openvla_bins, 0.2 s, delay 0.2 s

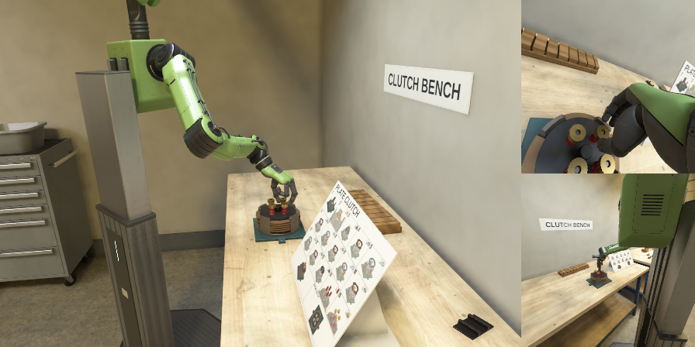R 85 95 1347, 8 95 31, 89 7 -46, 27, tips 14 26 124, 23 68 125, 6 68 125, -10 40 66. Base. Camera 646, -5 -95 -32

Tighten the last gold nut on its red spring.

128 129 129 128 128 128 71 128 128 128 128 128 128 128 128 128 128 128 128 128 128 128
